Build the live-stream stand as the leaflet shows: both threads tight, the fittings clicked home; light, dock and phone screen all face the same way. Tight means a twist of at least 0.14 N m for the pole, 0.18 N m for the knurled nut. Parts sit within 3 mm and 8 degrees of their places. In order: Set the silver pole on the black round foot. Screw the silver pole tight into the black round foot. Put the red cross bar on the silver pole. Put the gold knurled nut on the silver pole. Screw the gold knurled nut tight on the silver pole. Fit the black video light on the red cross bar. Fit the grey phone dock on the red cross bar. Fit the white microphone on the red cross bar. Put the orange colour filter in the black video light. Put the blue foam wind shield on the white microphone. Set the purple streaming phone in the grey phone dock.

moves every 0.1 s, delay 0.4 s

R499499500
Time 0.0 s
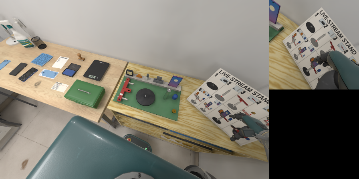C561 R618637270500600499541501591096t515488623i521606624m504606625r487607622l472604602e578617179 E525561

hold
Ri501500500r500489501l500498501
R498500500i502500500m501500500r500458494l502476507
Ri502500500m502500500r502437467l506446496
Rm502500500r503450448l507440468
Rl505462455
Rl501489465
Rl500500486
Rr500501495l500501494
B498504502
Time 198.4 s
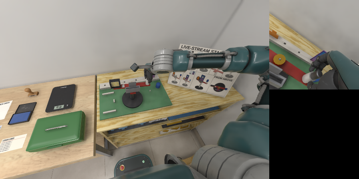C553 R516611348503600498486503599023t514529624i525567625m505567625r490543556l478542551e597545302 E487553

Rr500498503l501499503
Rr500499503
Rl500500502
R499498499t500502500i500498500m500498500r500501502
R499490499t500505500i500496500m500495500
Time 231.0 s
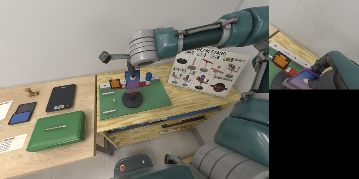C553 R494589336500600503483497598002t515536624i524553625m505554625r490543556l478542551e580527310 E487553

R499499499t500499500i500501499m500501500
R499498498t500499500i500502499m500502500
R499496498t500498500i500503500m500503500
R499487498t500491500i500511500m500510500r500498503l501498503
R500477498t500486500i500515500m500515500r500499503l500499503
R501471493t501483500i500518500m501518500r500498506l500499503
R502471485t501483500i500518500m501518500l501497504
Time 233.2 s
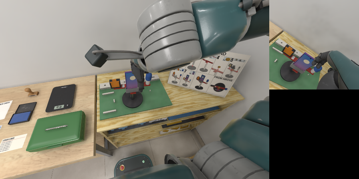C553 R500571311500600503483497598070t515504624i524589625m506589626r490541566l478539560e585516299 E487553

hold
hold
hold
hold
hold
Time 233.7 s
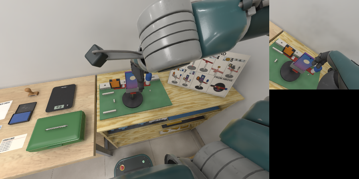C553 R500571311500600503483497598070t515504624i524589625m506589626r490540566l478539560e585516300 E487553

hold
hold
hold
hold
hold
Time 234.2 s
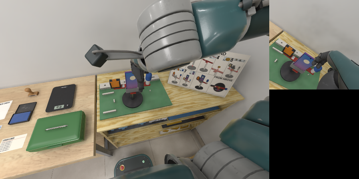C553 R500571311500600503483497598070t515504624i524589625m506589626r490540566l478539560e585516300 E487553

done
